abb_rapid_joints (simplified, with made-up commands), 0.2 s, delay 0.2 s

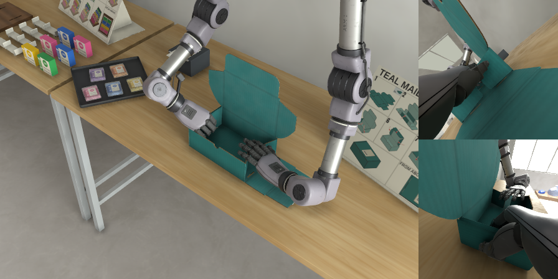R joints -10 4 69 -140 95 84, 164 -103 855, -51 0 -86, -10 99 6, 4, tips 19 38 124, 21 57 124, 5 56 125, -11 55 122, -31 62 109. L joints -6 11 34 -98 88 19, 176 132 813, 1 -60 -80, 21 78 -59, 28, tips 56 -104 74, 30 -141 99, 5 -154 102, -20 -145 98, -45 -123 84. Torso joints 681. Base. Camera 1031 789 1915, -52 -53 -67, -72 70 0
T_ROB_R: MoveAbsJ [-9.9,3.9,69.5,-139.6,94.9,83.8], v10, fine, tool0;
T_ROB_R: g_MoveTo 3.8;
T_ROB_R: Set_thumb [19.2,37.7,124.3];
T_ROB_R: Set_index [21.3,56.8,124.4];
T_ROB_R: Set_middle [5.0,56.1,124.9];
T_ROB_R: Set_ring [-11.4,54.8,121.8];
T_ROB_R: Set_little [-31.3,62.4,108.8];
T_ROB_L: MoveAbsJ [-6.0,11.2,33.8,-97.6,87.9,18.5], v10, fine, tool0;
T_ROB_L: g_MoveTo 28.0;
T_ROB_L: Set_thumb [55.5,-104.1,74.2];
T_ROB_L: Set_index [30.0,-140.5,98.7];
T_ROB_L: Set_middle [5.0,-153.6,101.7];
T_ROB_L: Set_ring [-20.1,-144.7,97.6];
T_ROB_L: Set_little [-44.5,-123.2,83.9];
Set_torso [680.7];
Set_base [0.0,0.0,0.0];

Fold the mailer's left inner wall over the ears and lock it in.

T_ROB_R: MoveAbsJ [-9.3,3.7,66.5,-140.1,93.5,83.0], v60, fine, tool0;
T_ROB_R: g_MoveTo 0.0;
T_ROB_R: Set_thumb [21.4,57.3,116.2];
T_ROB_R: Set_index [20.3,48.8,121.5];
T_ROB_R: Set_middle [5.0,52.7,123.5];
T_ROB_R: Set_ring [-11.4,50.8,120.0];
T_ROB_R: Set_little [-30.9,61.6,108.7];
T_ROB_L: MoveAbsJ [-6.8,10.8,33.1,-98.5,84.9,17.2], v50, fine, tool0;
T_ROB_L: g_MoveTo 13.7;
T_ROB_L: Set_thumb [52.7,-104.7,73.8];
T_ROB_L: Set_index [28.0,-132.1,107.8];
T_ROB_L: Set_middle [5.0,-153.1,101.2];
T_ROB_L: Set_ring [-20.3,-144.0,97.7];
T_ROB_L: Set_little [-41.4,-114.7,93.4];
Set_torso [678.8];
Set_base [0.0,0.2,0.0];
